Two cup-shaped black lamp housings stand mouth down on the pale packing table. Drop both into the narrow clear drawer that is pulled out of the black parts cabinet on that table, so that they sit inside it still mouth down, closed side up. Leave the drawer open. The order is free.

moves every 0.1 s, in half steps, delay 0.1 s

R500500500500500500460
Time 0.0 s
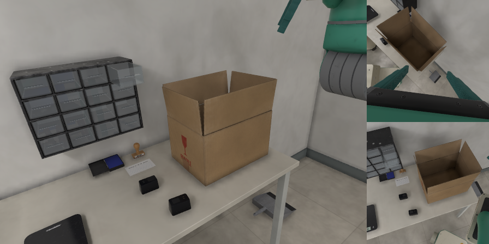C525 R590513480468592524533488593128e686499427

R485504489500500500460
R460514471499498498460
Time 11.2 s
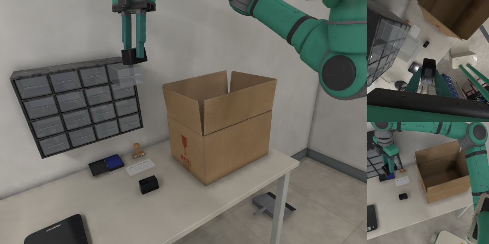C525 R456519423486597482578499438039e553482461

R445492575501548502500
R452506577503538501500
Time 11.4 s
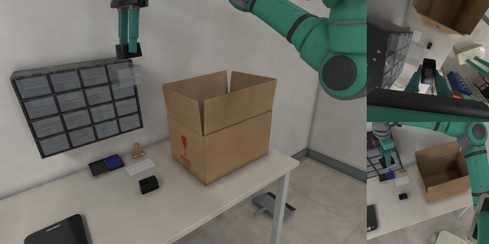C525 R451518430484597484569499427039e552480460

R458514572503526501500
R470516563501514502500
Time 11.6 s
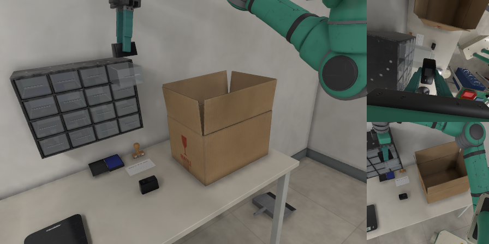C525 R446519438482597486559499419039e549481459

R480516550
R491510530
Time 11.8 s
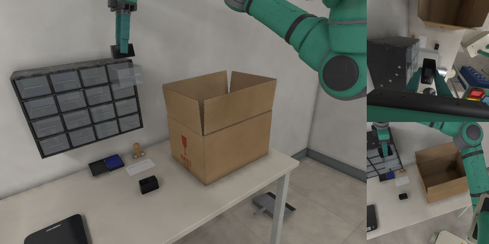C525 R443521444481597487555499417039e548483459

R496504512
hold
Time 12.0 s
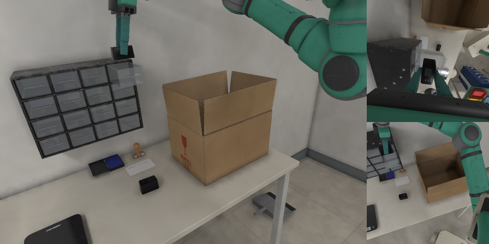C525 R442522447481597487555500417039e548483459

hold
R502498499
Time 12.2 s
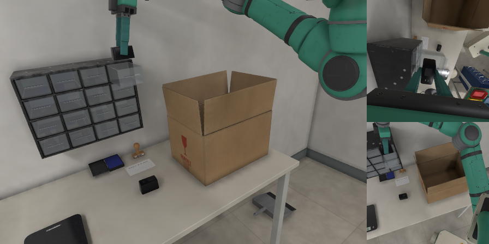C525 R442522447481597487555500417039e548483459

hold
R500498500500502500500
R500500500
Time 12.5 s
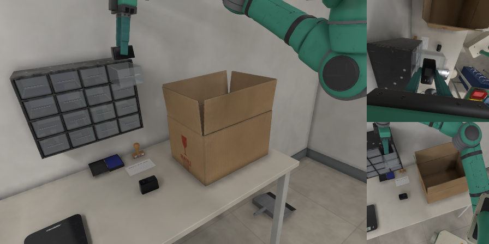C525 R442522447481597488555500416039e548483459

R496504506500500500500
R489512515500498500500
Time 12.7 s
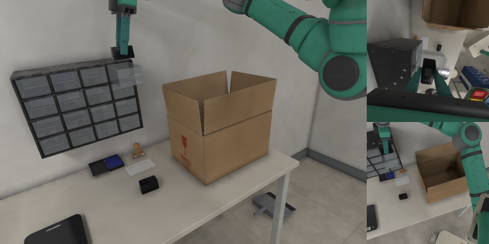C525 R442522447481597488555500416039e548483459

R488520518
R492528512500498500500
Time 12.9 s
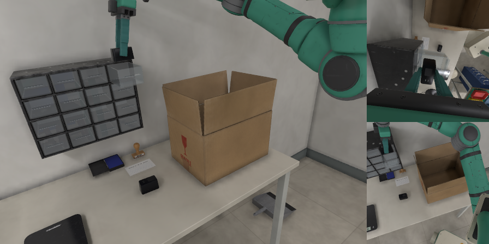C525 R440525450481597487555500417039e546485459

R496536506
R499544503
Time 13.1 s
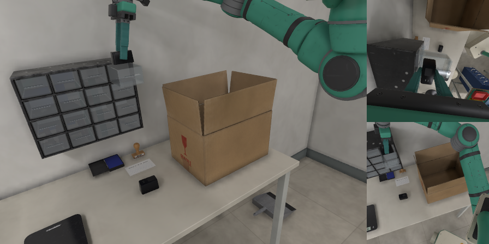C525 R440529450481597487556500417039e546487460

R500548500
R500554500
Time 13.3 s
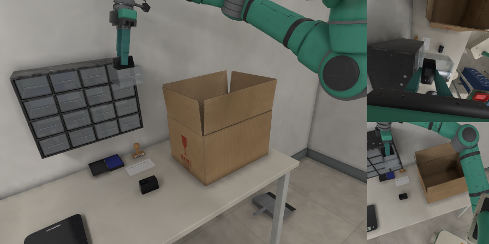C525 R440536450481597487556500417039e547489462

R501550502
R501540502e504526514
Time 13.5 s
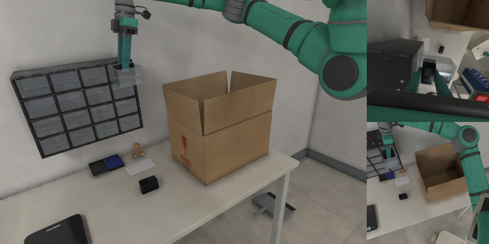C525 R440540450481597487556500417039e548491464

R500526500
R500510500
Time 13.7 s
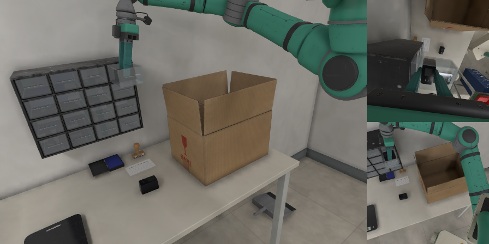C525 R440543450481597487556500417039e548494465

hold
hold
R500500500500500500510
